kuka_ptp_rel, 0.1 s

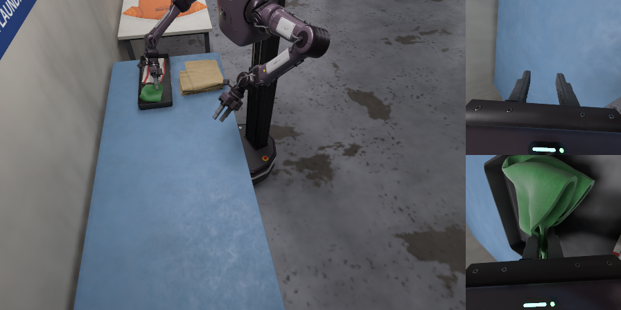R joints 31 53 -61 65 -42 24 -70, 489 -278 43, 25 65 -72, -28 -66 -70, 11. L joints -17 103 -49 141 30 -42 171, 362 312 227, 71 3 -71, -71 -4 -71, 40. Torso joints 882. Base. Camera 749 1109 1105, -30 -52 -80, -86 50 0

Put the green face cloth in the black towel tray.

R: PTP_REL {A1 -0.40, A2 0.11, A3 -0.21, A4 0.19, A5 0.26, A6 0.14, A7 -0.44}
R: GRIP(4.4)
